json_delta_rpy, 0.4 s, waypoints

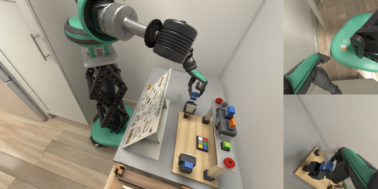R 392 -435 991, -30 -40 -87, 78 -62 2, 16, tips 15 25 124, 15 66 126, 7 45 63, -10 43 56, -22 42 51. L 70 271 516, -64 5 -76, -74 23 64, 96, tips 15 12 123, 21 -106 124, 4 -106 125, -13 -107 122, -28 -104 102. Base. Camera -77 -771 1484, 28 64 -72, 92 -38 3

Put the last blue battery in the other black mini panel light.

{"right": {"position": {"x": -6.4, "y": 0.8, "z": -10.4}, "rotation": {"roll": 0.7, "pitch": -0.7, "yaw": -0.5}, "grip": 0.01, "thumb": {"thumb_x": 1.8, "thumb_y": 20.2, "thumb_z": -5.8}, "index": {"index_x": 3.2, "index_y": -20.1, "index_z": -6.3}, "middle": {"middle_x": 0.0, "middle_y": 0.1, "middle_z": 0.0}, "ring": {"ring_x": -0.1, "ring_y": 0.3, "ring_z": -0.2}, "little": {"little_x": 0.4, "little_y": 0.0, "little_z": 0.0}}, "left": {"position": {"x": 0.1, "y": 0.1, "z": -0.1}, "thumb": {"thumb_x": 0.0, "thumb_y": -0.1, "thumb_z": 0.0}, "index": {"index_x": 0.0, "index_y": 0.1, "index_z": 0.0}, "middle": {"middle_x": 0.0, "middle_y": 0.1, "middle_z": 0.0}}}
